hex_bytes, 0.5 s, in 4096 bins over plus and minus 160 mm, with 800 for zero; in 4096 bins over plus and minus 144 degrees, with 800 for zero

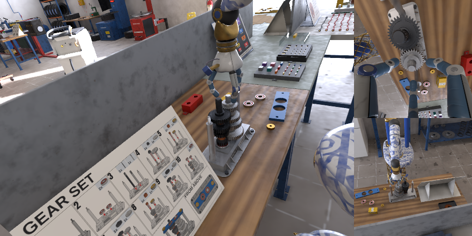R 116 348 646, 0 100 1, -17 -1 98, 63, tips 0 -41 146, 34 20 146, -33 20 147. Base. Camera 555, -9 54 84, 99 17 0

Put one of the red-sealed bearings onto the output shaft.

422BD086F7FD7FD7E28658008008008128087FD7F0803800800800800
